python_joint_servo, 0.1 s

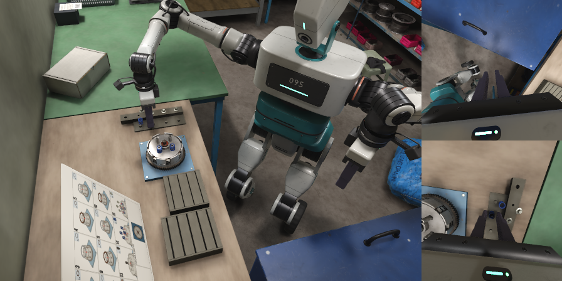R joints -32 106 31 105 -77 85 -114, 397 -435 34, 0 0 -100, -67 -74 0, 26. L joints 142 48 -116 102 -55 98 -51, 400 249 206, 0 0 -100, 99 -17 0, 20. Torso joints 277. Base. Camera 989 171 855, -58 -33 -74, -54 84 5
right.servo_j([-0.556, 1.851, 0.548, 1.841, -1.348, 1.484, -1.997])
right.gripper.move(0.026)
left.servo_j([2.480, 0.837, -2.025, 1.778, -0.955, 1.716, -0.892])
left.gripper.move(0.020)
torso.move(0.277)
base.move(0.000, 0.000, 0.000)

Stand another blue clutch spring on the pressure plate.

right.gripper.move(0.000)
